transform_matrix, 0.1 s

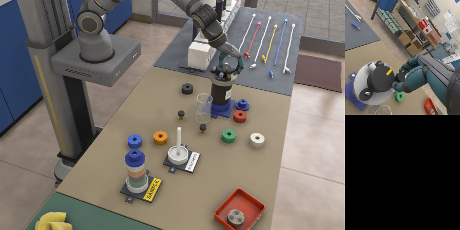R 626 -20 199, -2 -1 -100, 99 11 -2, 32, tips 13 17 104, 18 62 105, 4 62 105. Base. Camera 783 -994 830, -27 70 -66, 93 37 1
matrix: -0.107 0.994 -0.018 0.626 0.994 0.107 -0.005 -0.020 -0.003 -0.019 -1.000 0.199; gripper: 0.032; thumb: 0.013 0.017 0.104; index: 0.018 0.062 0.105; middle: 0.004 0.062 0.105
base: 0.000 0.000 0.000

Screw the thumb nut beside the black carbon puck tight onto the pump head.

matrix: -0.628 0.779 -0.003 0.627 0.779 0.628 0.001 -0.021 0.003 -0.002 -1.000 0.201
